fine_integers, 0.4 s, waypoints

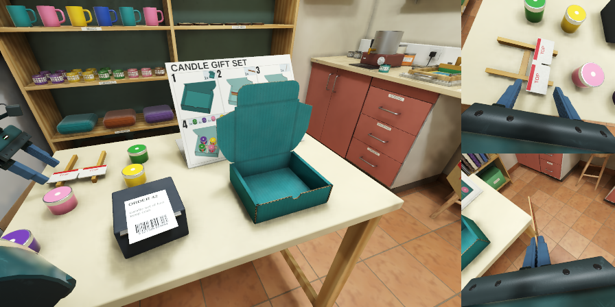R 489 -220 125, 68 7 -73, 11 -99 0, 2. L 315 646 41, 38 -42 -83, -75 -67 -1, 64. Base. Head 25 32. Camera 111 37 368, 77 35 -53, 42 -91 0
48897,-21958,12493,-28809,-1514,-11349,167,31491,64583,4084,25521,-11465,7942,6380,0,0,0,4299,5622

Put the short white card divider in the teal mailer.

48887,-21957,12487,-28805,-1515,-11345,19,31544,64503,2137,25511,-11498,7933,6380,-9,-14,1,4297,5623
